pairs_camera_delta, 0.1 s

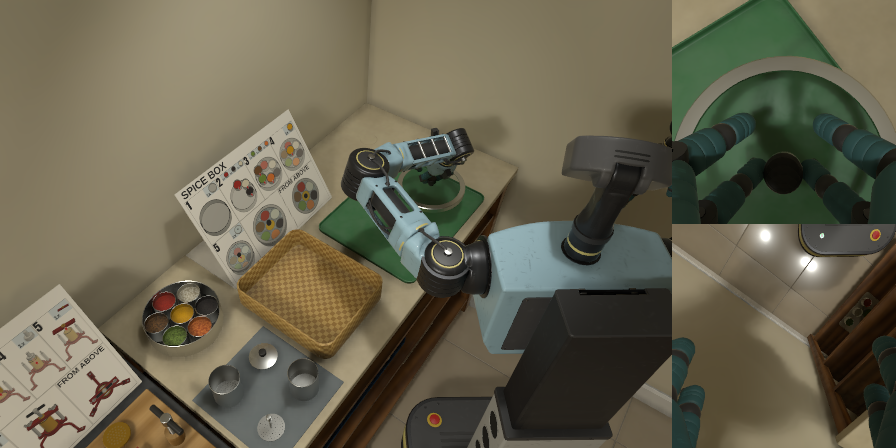R 738 -62 1270, 0 67 74, -100 1 -1, 112, tips 19 -66 131, 19 66 131, -19 66 131, -19 -66 131. L 274 -148 1550, -13 22 97, 96 -21 18, 36, tips 19 26 131, 19 -26 131, -19 -19 134, -19 19 133. Base. Camera 1986, 0 -67 -74

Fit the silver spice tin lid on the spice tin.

R: position x=+0 y=+0 z=+0 rotation rx=+0.1 ry=+0.1 rz=+0.0 thumb thumb_x=+0 thumb_y=+0 thumb_z=+0 index index_x=+0 index_y=+0 index_z=+0 middle middle_x=+0 middle_y=+0 middle_z=+0 ring ring_x=+0 ring_y=+0 ring_z=+0 | L: position x=-45 y=+13 z=-41 rotation rx=-0.1 ry=-2.4 rz=-2.6 grip=-1 thumb thumb_x=+0 thumb_y=+0 thumb_z=+0 index index_x=+0 index_y=+0 index_z=+0 middle middle_x=+0 middle_y=+9 middle_z=-2 ring ring_x=+0 ring_y=-10 ring_z=-3 | base forward=+0 left=+0 turn_left=+0.0
